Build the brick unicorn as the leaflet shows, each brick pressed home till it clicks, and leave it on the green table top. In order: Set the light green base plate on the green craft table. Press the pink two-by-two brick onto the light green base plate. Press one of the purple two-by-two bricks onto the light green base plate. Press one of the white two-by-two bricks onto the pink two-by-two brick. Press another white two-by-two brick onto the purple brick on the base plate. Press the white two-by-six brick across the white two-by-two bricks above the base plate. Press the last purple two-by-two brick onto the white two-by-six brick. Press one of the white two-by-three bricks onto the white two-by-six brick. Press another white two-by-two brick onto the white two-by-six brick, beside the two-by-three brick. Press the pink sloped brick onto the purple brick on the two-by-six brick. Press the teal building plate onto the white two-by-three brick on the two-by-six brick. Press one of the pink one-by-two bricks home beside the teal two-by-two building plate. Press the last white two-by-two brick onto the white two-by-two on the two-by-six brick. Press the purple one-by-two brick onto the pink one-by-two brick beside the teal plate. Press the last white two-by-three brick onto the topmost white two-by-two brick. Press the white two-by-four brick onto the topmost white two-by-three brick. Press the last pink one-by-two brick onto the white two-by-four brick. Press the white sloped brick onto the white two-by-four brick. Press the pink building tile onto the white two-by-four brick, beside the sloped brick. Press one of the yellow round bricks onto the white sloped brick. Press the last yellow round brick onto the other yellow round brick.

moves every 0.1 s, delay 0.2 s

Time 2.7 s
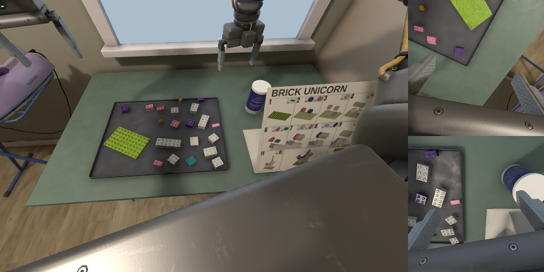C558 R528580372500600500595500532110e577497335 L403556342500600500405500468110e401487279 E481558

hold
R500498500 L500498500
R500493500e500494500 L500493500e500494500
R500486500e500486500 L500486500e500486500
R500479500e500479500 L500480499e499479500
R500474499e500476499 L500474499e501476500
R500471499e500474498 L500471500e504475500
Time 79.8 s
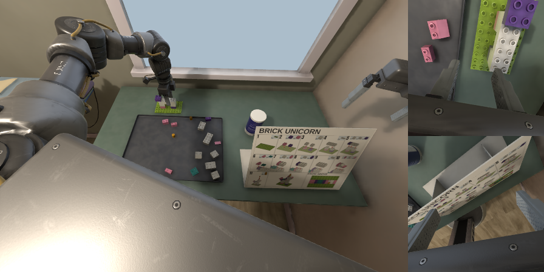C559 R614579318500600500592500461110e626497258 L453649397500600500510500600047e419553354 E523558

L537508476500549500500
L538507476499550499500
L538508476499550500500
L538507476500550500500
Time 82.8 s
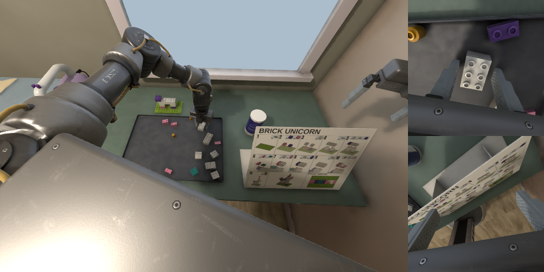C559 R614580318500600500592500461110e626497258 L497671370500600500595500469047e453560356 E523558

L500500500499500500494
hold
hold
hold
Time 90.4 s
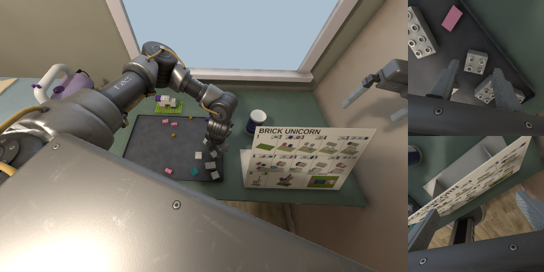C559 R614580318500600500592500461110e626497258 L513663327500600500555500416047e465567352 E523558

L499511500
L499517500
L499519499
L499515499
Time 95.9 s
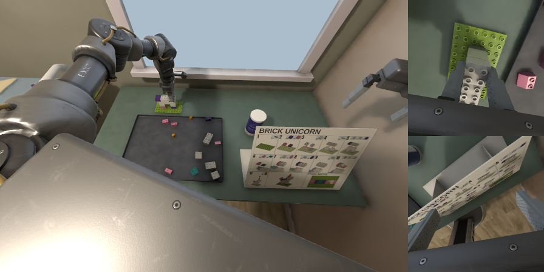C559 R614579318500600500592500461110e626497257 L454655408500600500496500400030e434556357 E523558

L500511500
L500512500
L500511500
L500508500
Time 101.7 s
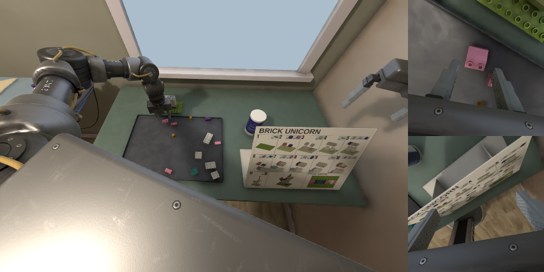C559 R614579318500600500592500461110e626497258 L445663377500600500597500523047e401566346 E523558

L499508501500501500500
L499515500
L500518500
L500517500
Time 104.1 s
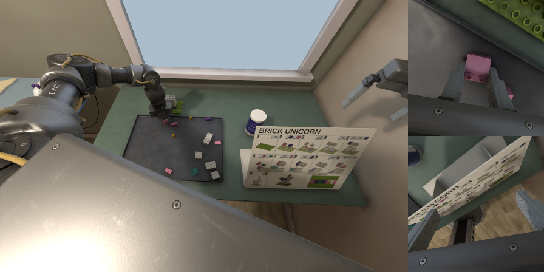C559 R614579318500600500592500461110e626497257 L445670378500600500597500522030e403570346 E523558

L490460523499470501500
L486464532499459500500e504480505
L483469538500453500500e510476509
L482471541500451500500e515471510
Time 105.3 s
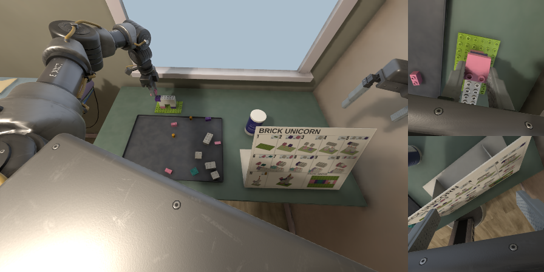C559 R614580318500600500592500461110e626497258 L431645409500600500505500600030e416555353 E523558

hold
hold
hold
L499502500
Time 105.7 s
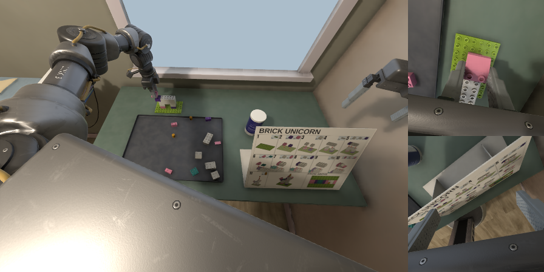C559 R614579318500600500592500461110e626497258 L431648409500600500504500600030e417557354 E523558

L499504500
L499505500
L500504500
L500503499
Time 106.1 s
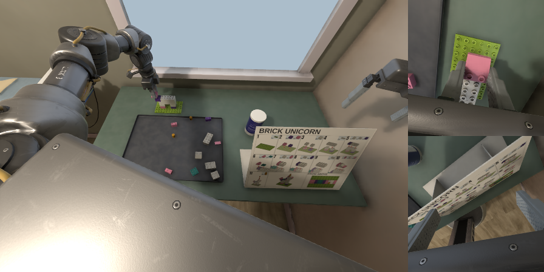C559 R614579318500600500592500461110e626497258 L431649409500600500504500600030e417558354 E523558

L500501498
L500500500
L500499502
L501499501
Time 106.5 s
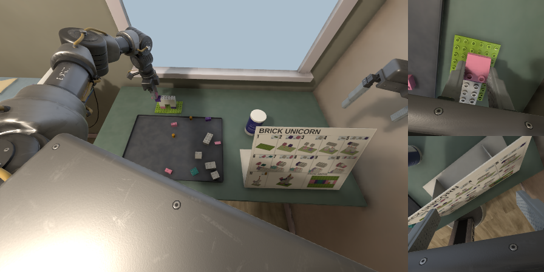C559 R614580318500600500592500461110e626497258 L431650409500600500504500600030e417558353 E523558

L501500498
L501500499
L501500501
L501502502
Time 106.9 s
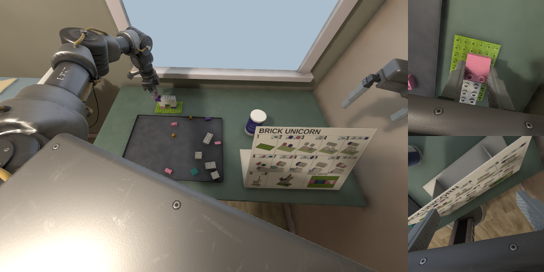C559 R614580318500600500592500461110e626497257 L431650409500600500504500600030e418558354 E523558

L502504500
L503506499
L503507499
L502506500500500500500
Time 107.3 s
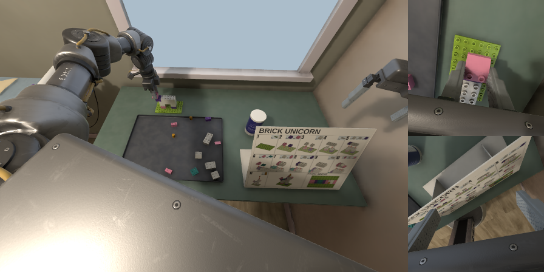C559 R614579318500600500592500461110e626497258 L432651409500600500504500600030e419559354 E523558

L502505500
L502503500
L502501500
L501500500
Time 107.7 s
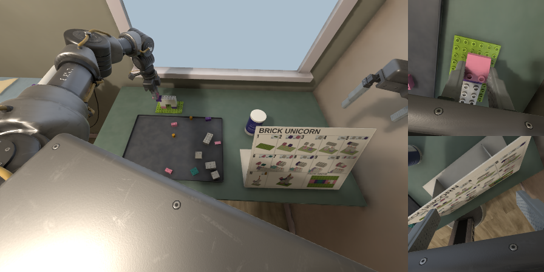C559 R614579318500600501592500461110e626497258 L432651409500600500504500600030e419560354 E523558

hold
hold
L500500500500500500517
hold
hold
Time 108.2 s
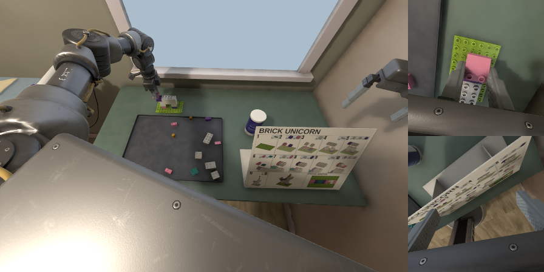C559 R614579318500600500592500461110e626497258 L432651409500600500504500600030e419559354 E523558

hold
hold
hold
L500499500
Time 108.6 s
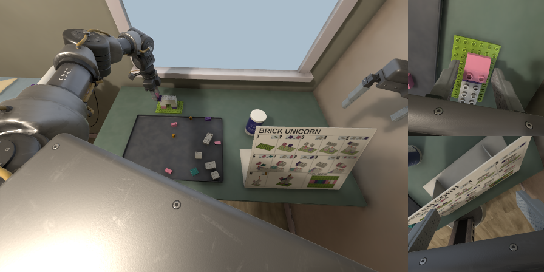C559 R614579318500600500592500461110e626497257 L432651409500600500504500600047e419559354 E523558

L500493500
L501485498
L506478489500503500500
L513476476500506500500e472478493
L522485459500511500500e467481491
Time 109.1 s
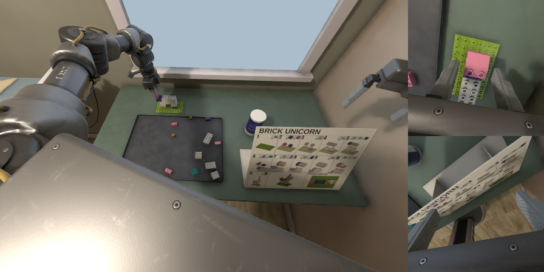C559 R614580318500600500592500461110e626497257 L432649409500600500504500600047e418558354 E523558

L529498444500515500500e468489488
L534508436499518500500e477500491
L536511435499519500500e486504493
L536512435499519500500e496506498
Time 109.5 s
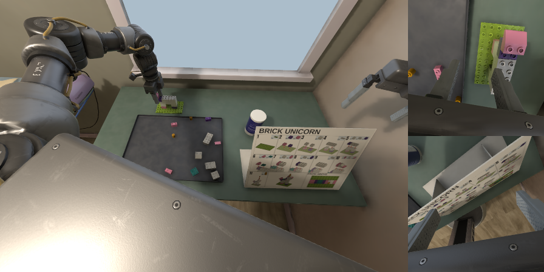C559 R614580318500600500592500461110e626497258 L442644392500600501520499598047e406551350 E523558

L536511434499519500500e503506501
L536511433499519500500e510508504
L536511434499519500500e518512507
L536511435499519499500e528514509
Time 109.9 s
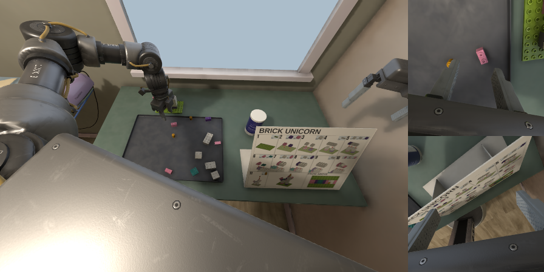C559 R614579318500600500592500461110e626497257 L454647370500600501541500591047e403553349 E523558

L536511435499520500500e537513512
L536511435500520500500e550509514
L536511434500519500500e562508514
L536511435499518500500e571513509
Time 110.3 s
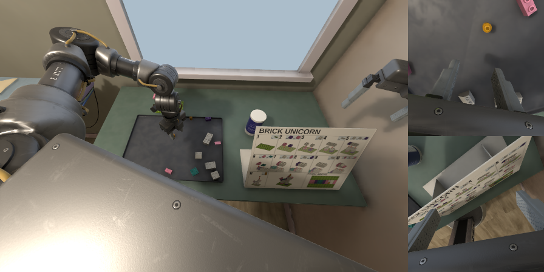C559 R614580318500600500592500461110e626497258 L469652342500600500565500576047e413558352 E523558

L535511436499518500500e580513504
L532513441499515500500e581513498
L527514450500511500500e572517492
L517516467500506500500e545519491
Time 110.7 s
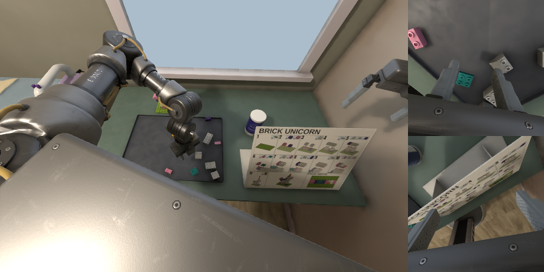C559 R614580318500600500592500461110e626497258 L483656317500600500582500557047e440562356 E523558

L508516484e518518494
L501511497e502511497
L499505500e498504500
hold
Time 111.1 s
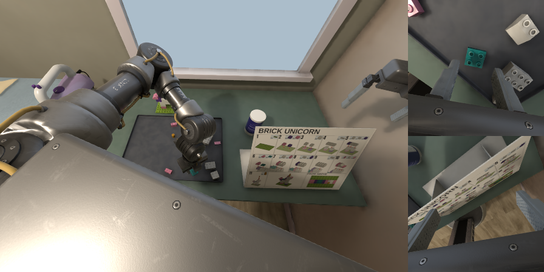C559 R613580318500600500592500461110e626497258 L488662305500600500586500551047e460569353 E523558

hold
hold
L500504500
L499509500
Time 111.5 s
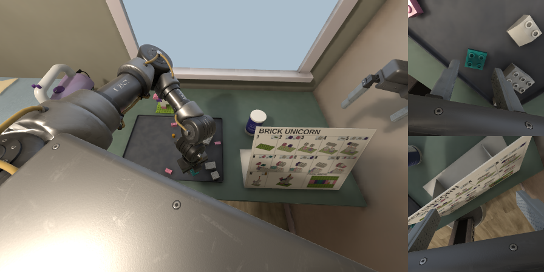C559 R614580318500600500592500461110e626497258 L488663305500600500586500551047e460570353 E523558

L498517500
L499522500
L499520500
L500514500
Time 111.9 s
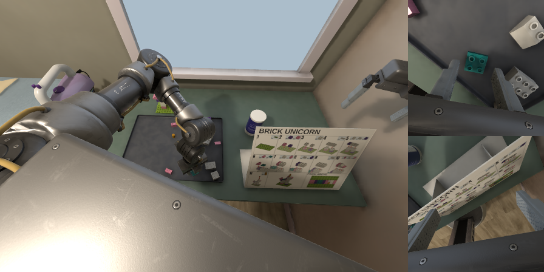C559 R614580318500600500592500461110e626497258 L488667305500600500586500551047e459573352 E523558

L500507500
hold
hold
hold
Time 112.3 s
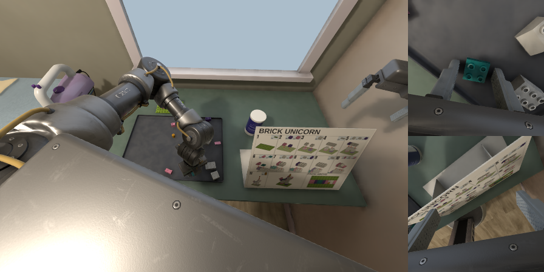C559 R614580318500600500592500461110e626498258 L488672305500600500586500551047e457578351 E523558

L500500500500500500480
hold
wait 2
L500500500500500500494
hold
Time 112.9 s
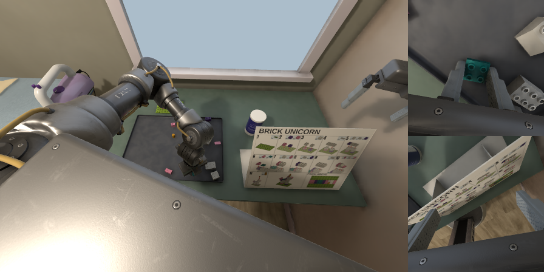C559 R614580318500600500592500461110e626497258 L488673305500600500586500551031e457578351 E523558

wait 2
L500493500
L499484501
L496471508500498500500
L492463519500495500500
L484466538500489500500e459458514
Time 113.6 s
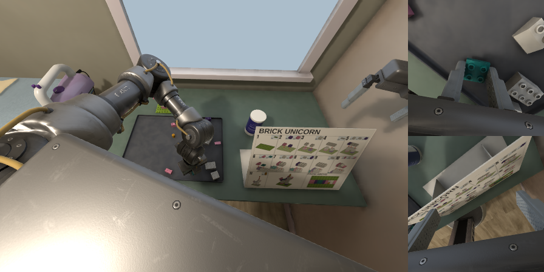C559 R614580318500600500592500461110e626497258 L488669306500600500586500551030e457576352 E523558

L476475553500484500500
L471483563499481500500
L470485566500481500500
L470486566500481500500
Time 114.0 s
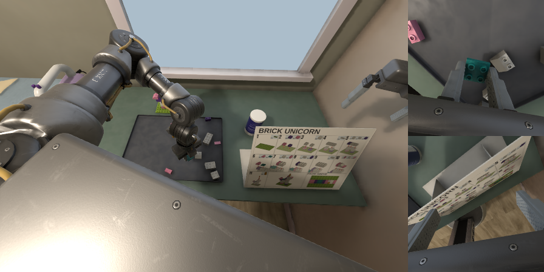C559 R613580318500600500592500461110e626497258 L481657321500600500577500564030e444562356 E523558

L472486566501481500500
L472486566500481500500e460483491
L471487566500481500500e470484492
L470487566500481500500e477486494
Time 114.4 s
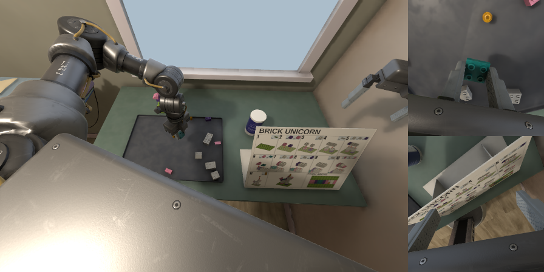C559 R614580318500600500592500461110e626497258 L470651347500600500558500582030e420553355 E523558

L470487566501480500500e486490495
L471486567501480500500
L472486566501481501500
L472487566501481501500
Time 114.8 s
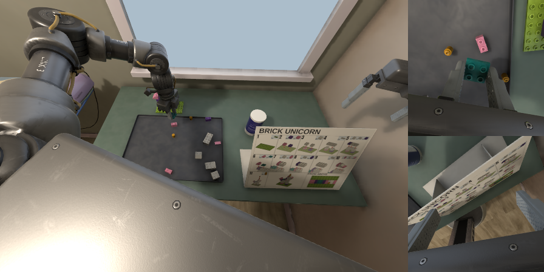C559 R614580318500600500592500461110e626498257 L459646373501600499534500594030e410548352 E523558

L473488564501482501500
L474493558501485500500
L479500548501491500500
L487509531501495501500
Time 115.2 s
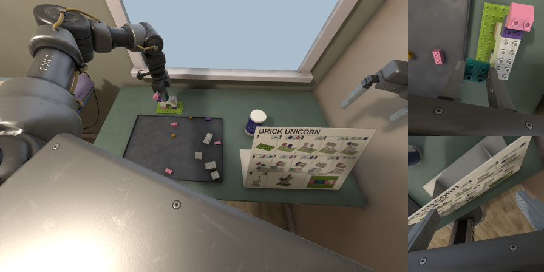C559 R614580318500600500592500461110e626498258 L448642398500600500510500599030e413547353 E523558

L496514514
L500512502500500501500
hold
hold
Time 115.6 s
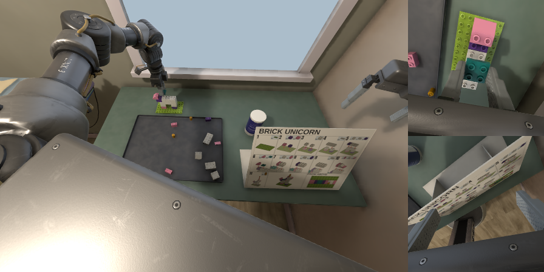C559 R614580318500600500592500461110e626498257 L443644409500600500503500600030e423551355 E523558

L501501499
hold
hold
hold
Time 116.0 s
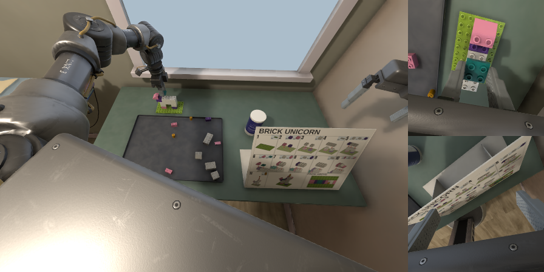C559 R614580318500600500592500461110e626498258 L443646409500600500504500600030e423552355 E523558

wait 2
L500506500
L500512499
L500516499
L500515500
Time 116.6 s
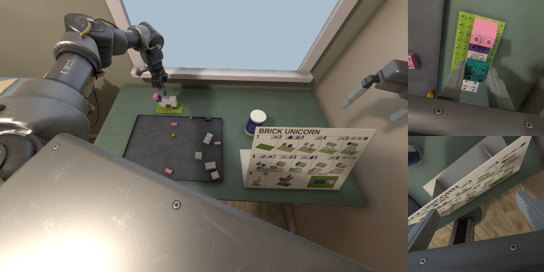C559 R614580318500600500592500461110e626498258 L443647409500600500504500600030e424552356 E523558

L500510500
L500506500
L499502500
L498501499
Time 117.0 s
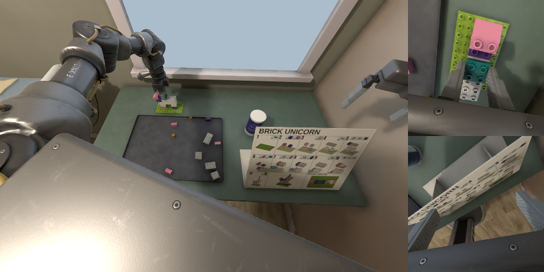C559 R614580318500600500592500461110e626498258 L443652408500600500504500600030e425556355 E523558

L499501499
L501501499
L502500501
L502500502
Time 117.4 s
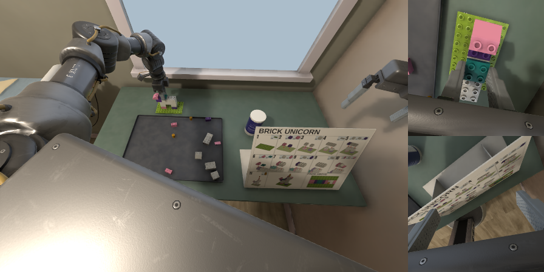C559 R614580318500600500592500461110e626498258 L443652408500600500504500600030e425556355 E523558

L499500502
L498500500
L499500499
L501501499
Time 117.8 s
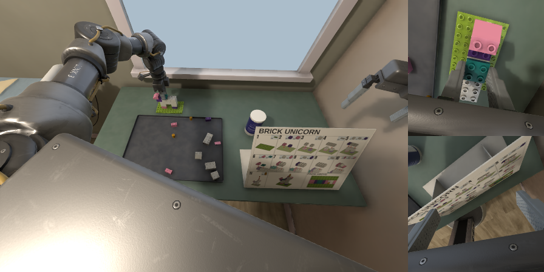C559 R613580318500600500592500461110e626498258 L443652409500600500504500600030e426557356 E523558

L501503499
L501506500
L500508500
L500510500
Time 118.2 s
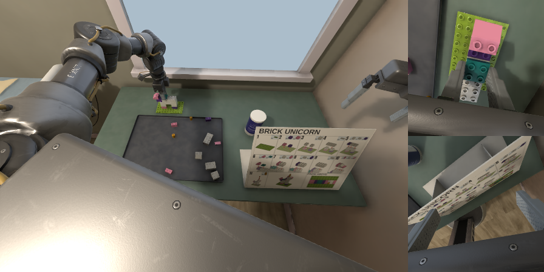C559 R614580318500600500592500461110e626498258 L443652409500600500504500600030e426557356 E523558

L500509500
hold
L500504500
L500501499
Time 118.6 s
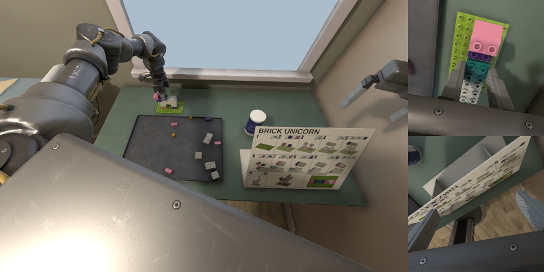C559 R613580318500600501592500461110e626498258 L443653409500600500504500600030e426558356 E523558

hold
L501500499
hold
hold
